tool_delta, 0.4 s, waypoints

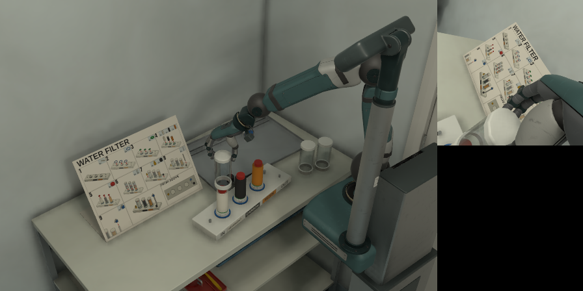R 1 1090 1371, 0 100 0, -95 0 31, 51, tips 15 13 125, 24 78 126, 7 79 125. Base. Camera 1378, -1 61 79, 100 1 0

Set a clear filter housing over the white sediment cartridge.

R501503558500501502485t501521497i499489499m500490498
